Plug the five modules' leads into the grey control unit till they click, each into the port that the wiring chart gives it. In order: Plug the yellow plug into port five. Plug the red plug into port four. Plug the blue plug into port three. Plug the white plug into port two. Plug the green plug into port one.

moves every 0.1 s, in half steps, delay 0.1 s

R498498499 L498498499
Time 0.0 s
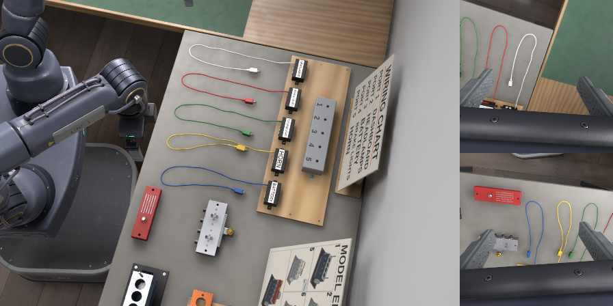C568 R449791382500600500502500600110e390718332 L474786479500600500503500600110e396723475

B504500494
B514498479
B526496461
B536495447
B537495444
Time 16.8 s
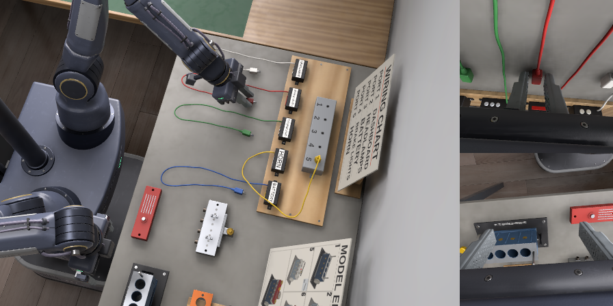C568 R427813318500600499522501597110e350751308 L512851433556582489520500598020e429748463

L497498500
hold
hold
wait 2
L504474498495494504500
L509448494489486509500
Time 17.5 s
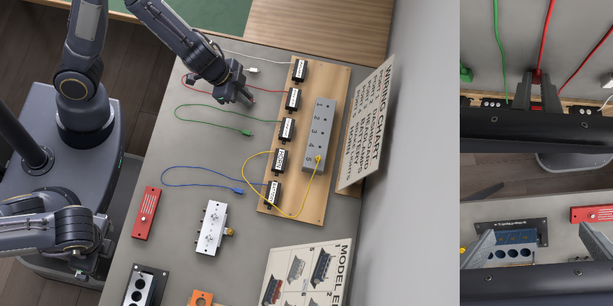C568 R427813318500600499522501597110e350751308 L512851433556582489520500598012e429748463

L515434486475470521500
L522434477462456532500
L532436466453450537500
L538438461452448539500
L545446456452448539500e555522503
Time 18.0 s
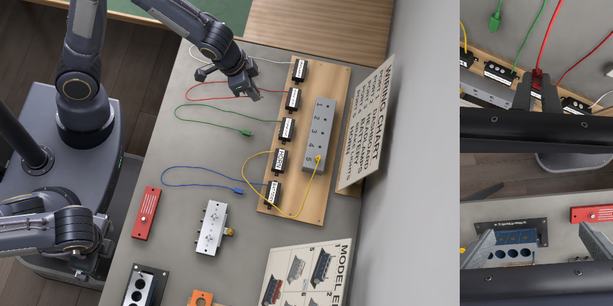C568 R427813318500600499522501597110e350751308 L517836428543589482488525596012e428749466

L551448451453448537500
L554458450454448539500
L557462445454448539500
L559470446454448539500
L562476446453446537500
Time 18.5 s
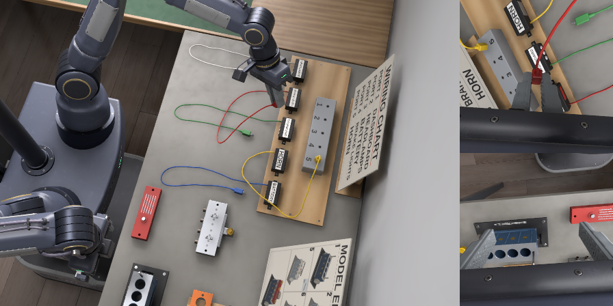C568 R427813318500600499522501597110e350750308 L530824416525588460436546562012e444756465

L559486446454448536500
L557494450454448536500
L554504453453446537500
L551512458454446536500
L546526464453446537500
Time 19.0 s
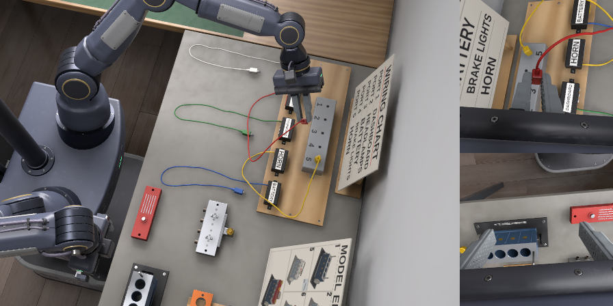C568 R427813318500600499522501597110e350751308 L546822402521574436406532506012e459766461

L538534471457450535500
L530546480466462527500
L522546487478476516500
L511532495
hold
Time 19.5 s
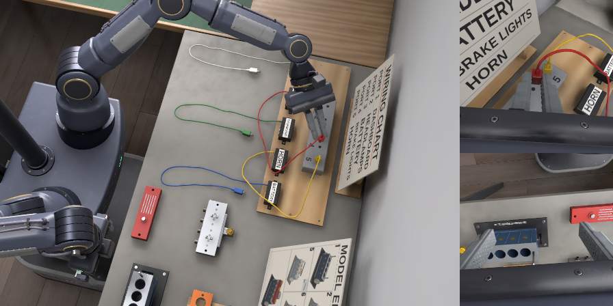C568 R427813318500600499522501597110e350751308 L556831396530558424407501464012e466775462

L497498500
L497498500500500500500
L497500500
L499510502
L499520502
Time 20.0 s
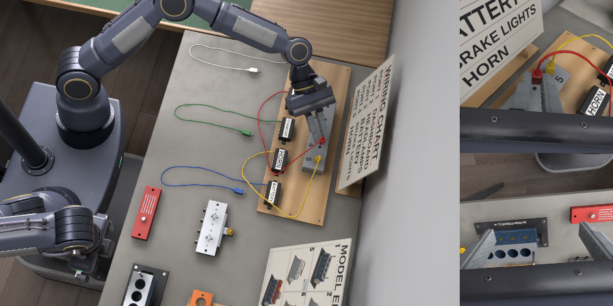C568 R427813318500600499522501597110e350751308 L556833395530557424407500463012e467776462

L497522500
L497518500
L498518499e506514509
L498518499
L499520502
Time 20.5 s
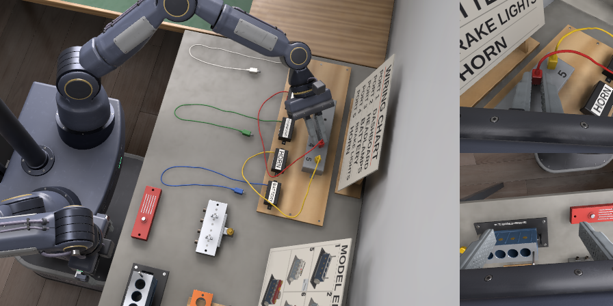C568 R427813318500600499522501597110e350751308 L556838395531556423407500463012e468779463

L499520502
L499518502
hold
hold
hold
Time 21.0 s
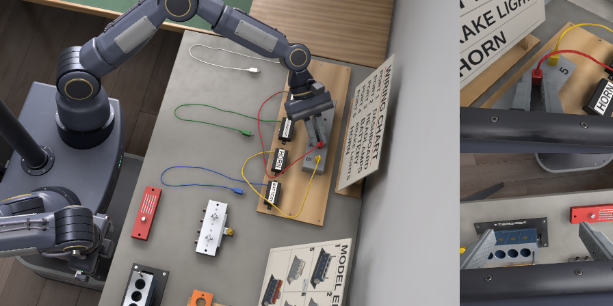C568 R427813318500600499522501597110e350750308 L556840395531556423407500463012e469780464

L497502500
L497498500
L497496500
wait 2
L497496500500500500510
L497496500500500500508
hold
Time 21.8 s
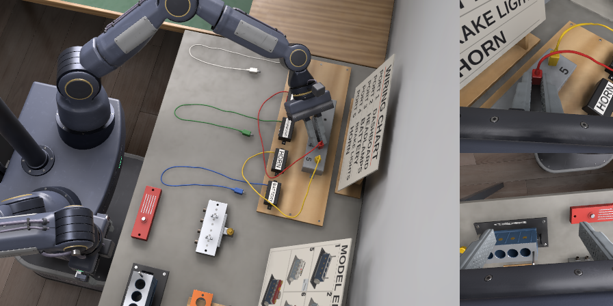C568 R427813318500600499522501597110e350751308 L556840395530557424407500463012e468780464

hold
hold
hold
L492486507501500498500
L478460516501502498500
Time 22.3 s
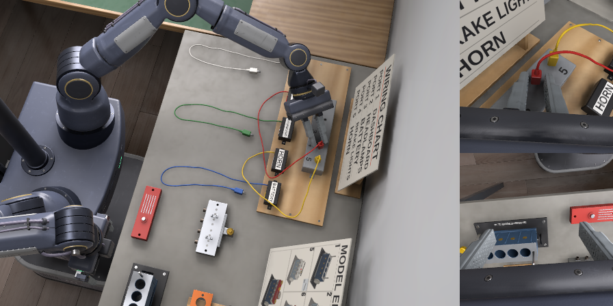C568 R427813318500600499522501597110e350751308 L556840395530557424407500463020e468779464

L463442520511514488500
L449444512529536474500
L438456497541552461500
L428466490546558457500
L420474481547558455500
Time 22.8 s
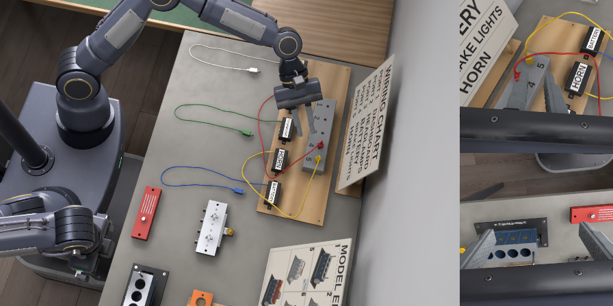C568 R427813318500600499522501597110e350750308 L544828397524567430404525491020e460769464

L416482476546556457500
L414488469546556457500
L410494464546558457500
L408502460548558458500
L412510458546558457500
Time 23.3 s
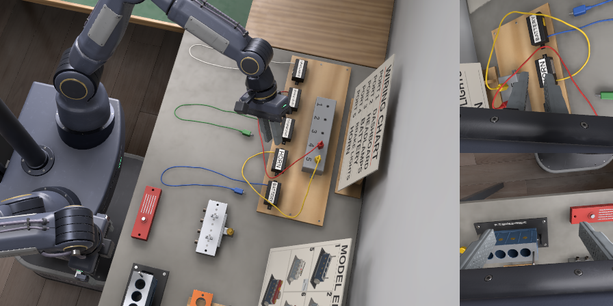C568 R427813318500600499522501597110e350750308 L523825390523584450430550552020e447756459

L416516456546558457500
L423522456546556457500
L430526456546556457500
L440532456546556457500
L454536461546556457500e499494457
